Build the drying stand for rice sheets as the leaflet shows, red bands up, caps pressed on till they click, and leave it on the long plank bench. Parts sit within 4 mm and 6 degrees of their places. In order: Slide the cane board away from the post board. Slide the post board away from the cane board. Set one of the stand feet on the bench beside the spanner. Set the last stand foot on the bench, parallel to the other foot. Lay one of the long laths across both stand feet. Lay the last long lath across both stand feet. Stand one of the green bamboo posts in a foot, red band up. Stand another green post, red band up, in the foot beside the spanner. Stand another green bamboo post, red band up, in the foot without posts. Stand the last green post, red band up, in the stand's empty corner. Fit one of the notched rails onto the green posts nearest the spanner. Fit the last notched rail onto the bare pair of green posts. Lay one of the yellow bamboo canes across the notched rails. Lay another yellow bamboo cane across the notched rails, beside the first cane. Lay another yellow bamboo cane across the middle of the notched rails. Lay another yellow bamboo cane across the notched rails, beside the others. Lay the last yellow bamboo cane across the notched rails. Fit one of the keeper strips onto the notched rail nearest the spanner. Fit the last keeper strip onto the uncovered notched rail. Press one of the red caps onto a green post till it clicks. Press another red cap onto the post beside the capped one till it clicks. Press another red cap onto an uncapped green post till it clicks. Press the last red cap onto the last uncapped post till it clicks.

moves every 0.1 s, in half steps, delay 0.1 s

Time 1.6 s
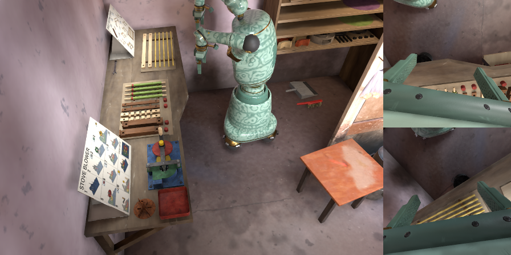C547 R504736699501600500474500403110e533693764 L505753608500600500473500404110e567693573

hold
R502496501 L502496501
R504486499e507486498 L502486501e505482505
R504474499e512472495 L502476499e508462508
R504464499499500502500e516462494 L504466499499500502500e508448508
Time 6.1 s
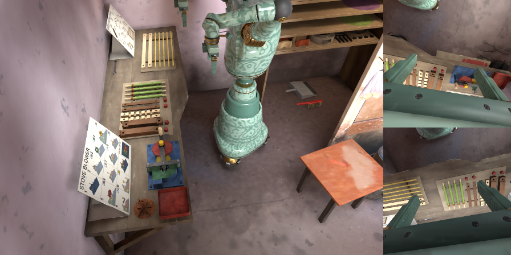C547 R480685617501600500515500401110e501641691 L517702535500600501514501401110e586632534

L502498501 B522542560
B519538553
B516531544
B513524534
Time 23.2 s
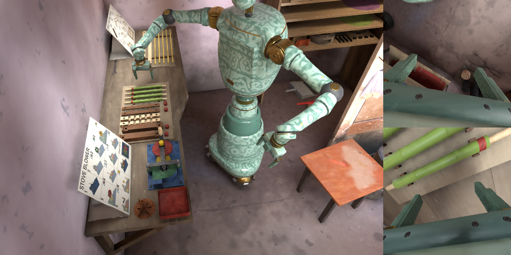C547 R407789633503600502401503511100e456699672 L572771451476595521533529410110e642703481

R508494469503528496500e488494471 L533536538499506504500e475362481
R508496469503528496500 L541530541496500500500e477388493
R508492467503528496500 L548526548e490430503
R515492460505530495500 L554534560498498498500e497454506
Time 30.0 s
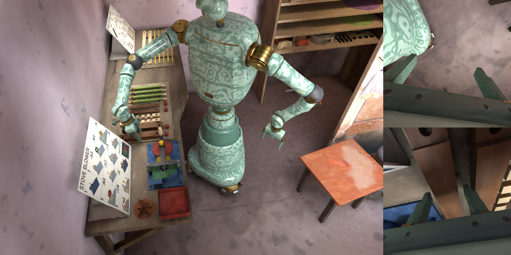C547 R413799512531595504489500599060e411714573 L606849532491600498576506436110e638729511

hold
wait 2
R500498500500500500460
R500498502500500500460
R500500502500500500460
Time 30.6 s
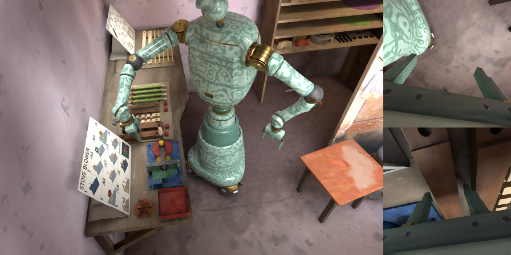C547 R413799512531595504489500599045e411714572 L606849532491600498576506436110e638729511

R500500500500500500490
R500500500500500500490
R500500500500500500490
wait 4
R500476500
R498452502500498500500
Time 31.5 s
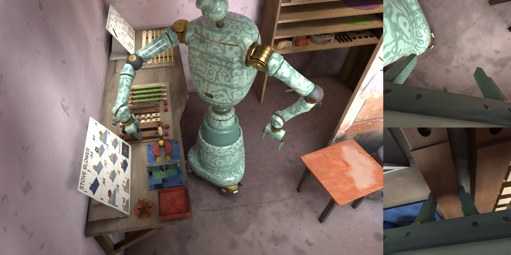C547 R413799512531595504489500599040e411714573 L606849532491600498576506436110e638729511

R491446515496490501500
R484452534492482501500
R470462560486478500500
R458472582482476499500
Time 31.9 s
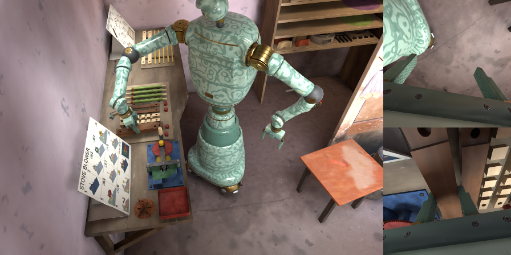C547 R410788517530596502479504598040e406707579 L606849532491600498576506436110e638729511

R455480592480476497500
R456486594480478497500
R458490594482478497500
R460494597485478495500
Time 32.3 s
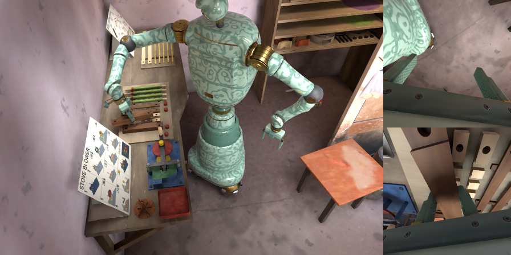C547 R400784537531595493462519591040e400703603 L606849532491600498576506436110e638729511

R459496599487478496500
R461498599488476496500
R463500599490474496500
R465502600492474497500
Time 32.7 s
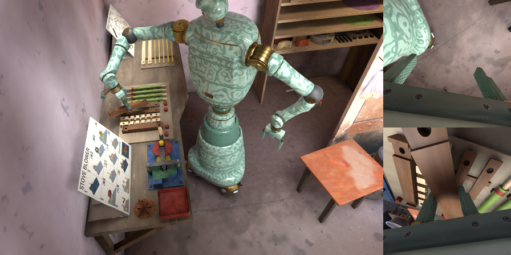C547 R391783559536593489447530580040e401701621 L606849532491600498576506436110e638729511

R469504602496474497500
R471506605498472498500
R471508605500470498500
R470508607502468500500
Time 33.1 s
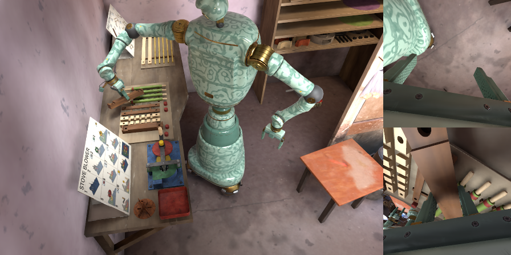C547 R384785582540592494433534566040e404699632 L606849532491600498576505436110e638729511

R470508607504468503500
R468510606507470505500
R467510604509470510500
R465510604509468510500
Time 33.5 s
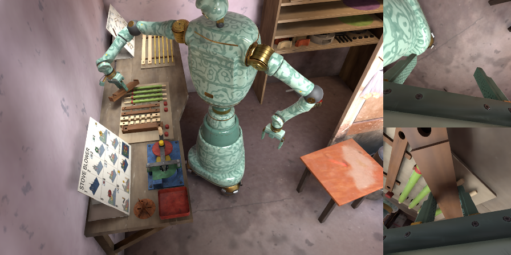C547 R377787606537593506418530549040e406698638 L606849532491600498576505436110e638729511

R462510605508470511500
R460510605510470514500
R460510605510470516500
R459512603509470518500
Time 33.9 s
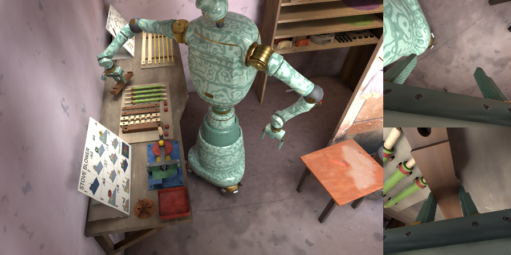C547 R368789629525595519406519529040e409697644 L606849532491600498576505436110e638729511

R457512600509470520500
R458512594509470520500
R465514579507470517500
R472516560504472513500
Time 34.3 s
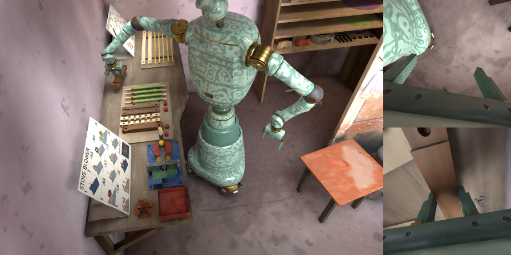C547 R359793651507595529400505507040e411696648 L606849532491600498576505436110e638729511

R482518534503480509500
R494518511501490504500
R498510500
hold
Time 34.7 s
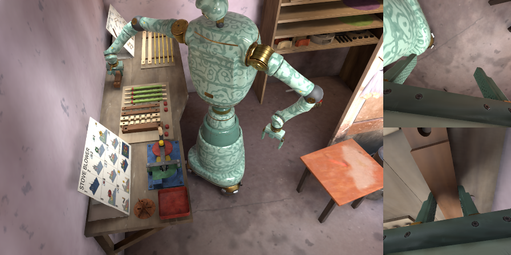C547 R356797658498595531400500494040e412697649 L606849532491600498576505436110e638729511

hold
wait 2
R500508498
R500516498500498500500
R500520498
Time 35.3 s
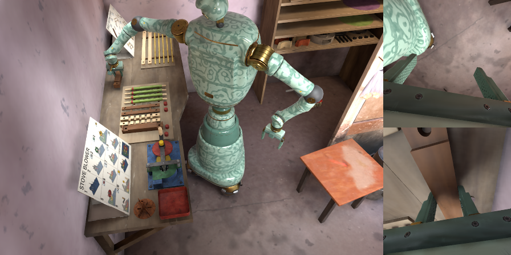C547 R356798657498595531400500495040e411697648 L606849532491600498576505436110e638729511

R502520500
R502516500
R500512500
R500512500
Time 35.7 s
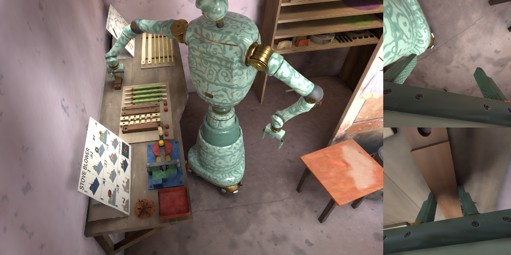C547 R356802657498595531400500493040e410700646 L606849532491600498576506436110e638729511

hold
hold
R500512500498500500514
hold
hold
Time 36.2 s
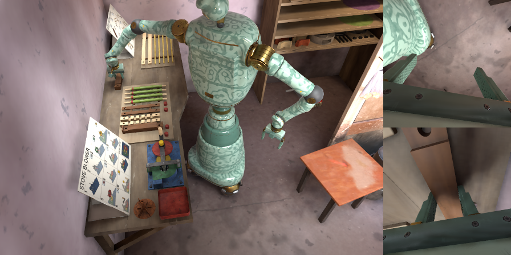C547 R356802657498595531400500494040e410700645 L606849532491600498576506436110e638729511

hold
hold
hold
hold
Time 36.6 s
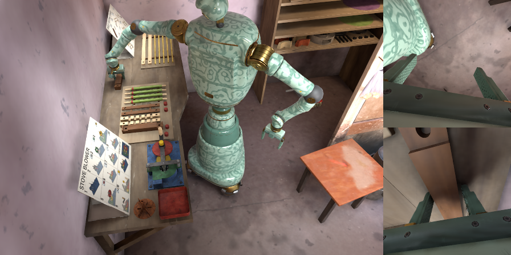C547 R356803657498595530400500494054e410701645 L606849532491600498576506436110e638729511

hold
R500476500
R502454498
R508448489
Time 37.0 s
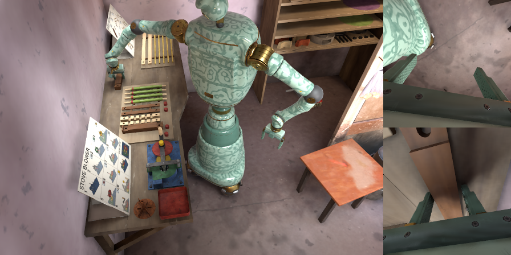C547 R356801657498595530400500493054e410699646 L606849532491600498576505436110e638729511

R516452474502498500500
R530462450502496500500
R542472428502494500500
R548482415502494500500
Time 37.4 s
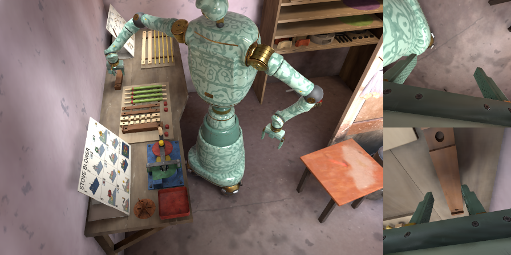C547 R360791651497595531400500492054e414693653 L606849532491600498576505436110e638729511

R553490411500494500500
R551496413500492500500
R547498421500492500500
R537500437
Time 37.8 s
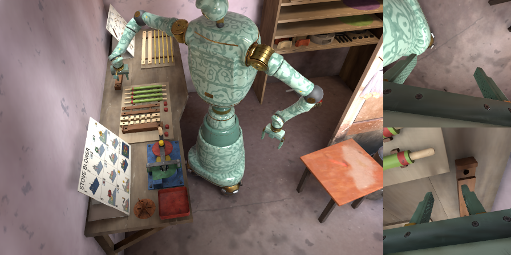C547 R371788632494595531401498486054e415691654 L606849532491600498576505436110e638729511

R525500458500498500500
R513500480
hold
hold
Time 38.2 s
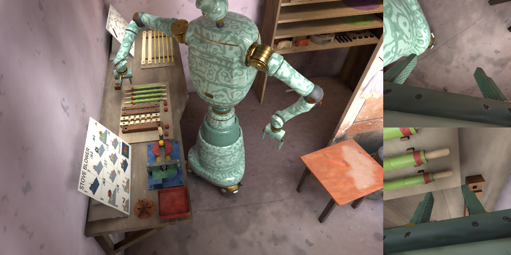C547 R377788622493595531401498484054e414692653 L606849532491600498576506436110e638729511

hold
R500500498
R501502492498498498500
R505504483494498497500
R508506473488498496500
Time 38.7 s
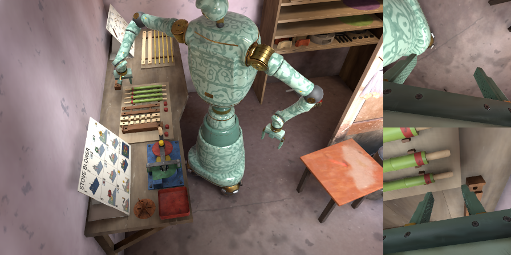C547 R377788621494595531401499483054e414693652 L606849532491600498576505436110e638729511

R513506460485498493500
R517506446479498491500
R519508434473498490500
R521506422469498489500
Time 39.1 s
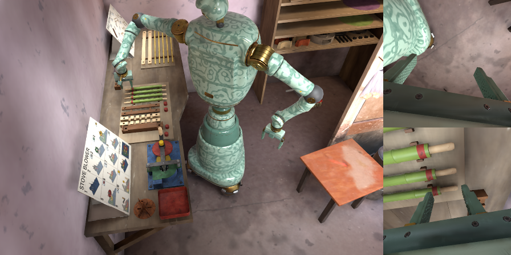C547 R380790613498598520402502482054e413693651 L606849532491600498576505436110e638729511

R525502411465498488500
R526496401461500488500
R528490391458502487500
R528482381454504486500
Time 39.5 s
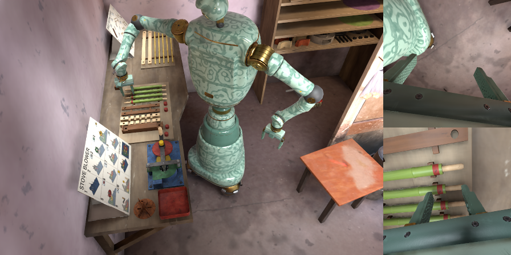C547 R385790593507600494402506480054e411695648 L606849532491600498576505436110e638729511

R525472374452508486500
R521460370447512487500
R515450369445516487500
R507438369445520487500e488506476
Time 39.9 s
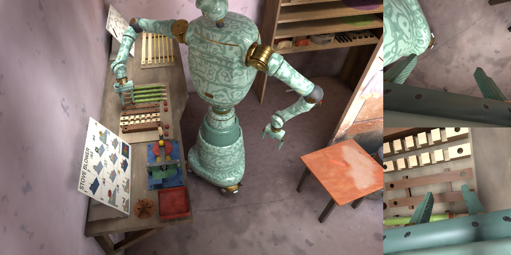C547 R390785565515590459402509483054e409697644 L606849532491600498576506436110e638729511

R499430372447524487500
R487426380449530488500
R477426393452536486500
R467426403456542485500e489508470
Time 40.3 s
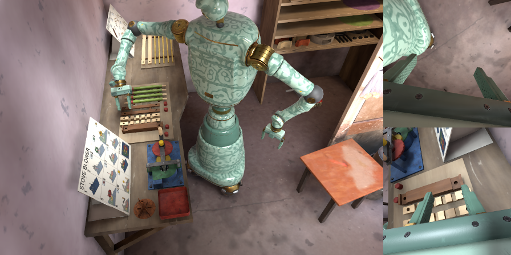C547 R390770537512566426401514497054e406699638 L606849532491600498576506436110e638729511

R457432418464546484500
R450442431470548485500
R450458447477550482500e493516470
R448472461483552479500e493512470
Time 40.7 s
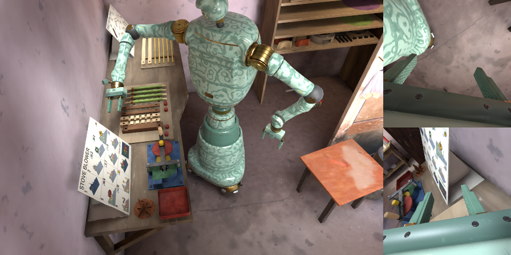C547 R381756519490542410407529524054e404702631 L606849532491600498576506436110e638729511

R451490476494550477500e494512473
R460506485500548476500e495512471
R472522495508546473500e495512469
R485534504515542470500e497512471
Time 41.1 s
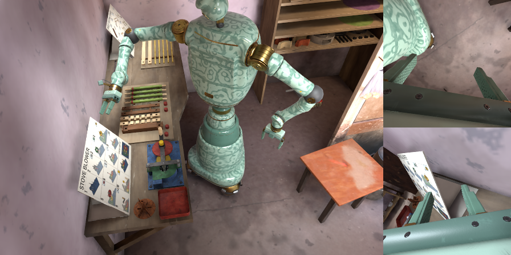C547 R371754512464541416429546553054e403704625 L606849532491600498576505436110e638729510

R494548511521540469500e497512469
R504556515526538468500e496512461
R517560517530534466500e497510459
R533556522532528467500e498510461
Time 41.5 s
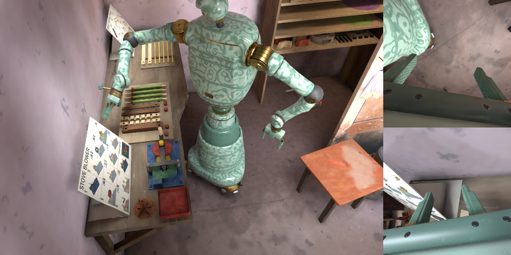C547 R369764514453562437460549578054e402707617 L606849532491600498576506436110e638729511

R545552524532520467500e500510465
R553546523532516467500e500508464
R557538522533512469500e502508466
R561530522531506469500e501508468
